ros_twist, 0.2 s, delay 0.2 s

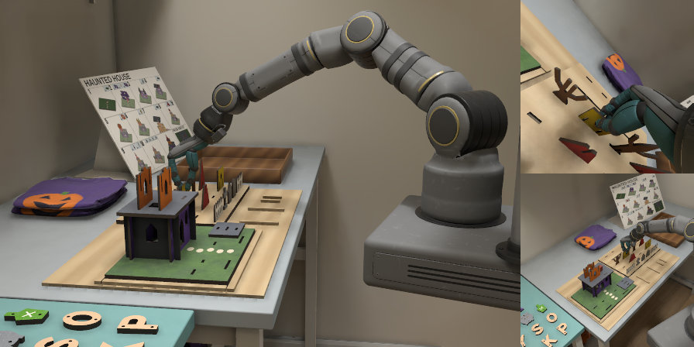R 647 -47 62, 0 0 -100, 96 29 0, 0, tips 13 31 104, 18 44 106, 3 44 106. Base. Camera -94 1107 415, 42 -88 -23, -90 -43 -1

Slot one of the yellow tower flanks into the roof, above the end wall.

twist: {linear: {x: -0.002, y: -0.001, z: 0.041}, angular: {x: 0.00, y: 0.00, z: 0.00}}
gripper: {position: 0.000}
thumb: {thumb_x: 0.000, thumb_y: 0.000, thumb_z: 0.000}
index: {index_x: 0.000, index_y: 0.000, index_z: 0.000}
middle: {middle_x: 0.000, middle_y: 0.000, middle_z: 0.000}
cmd_vel: {linear: {x: 0.000, y: 0.000}, angular: {z: 0.00}}
